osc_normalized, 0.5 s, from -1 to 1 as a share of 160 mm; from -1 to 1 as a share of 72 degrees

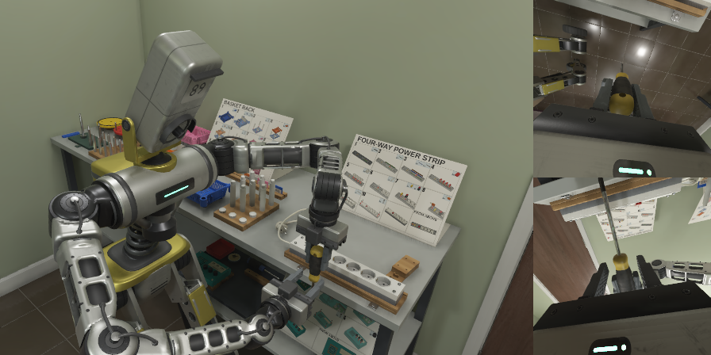R 427 137 143, 0 100 0, -100 0 -1, 50. L 430 160 188, -1 0 -100, 100 -1 -1, 33. Base. Camera 774 -537 793, -53 72 -45, 79 61 5

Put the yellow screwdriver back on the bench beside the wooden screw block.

[0.010, 0.136, -0.011, -0.001, 0.003, 0.004, 0.09, 0.000, 0.000, 0.000, 0.000, 0.000, 0.000, 0.59, 0.000, 0.000, 0.000]
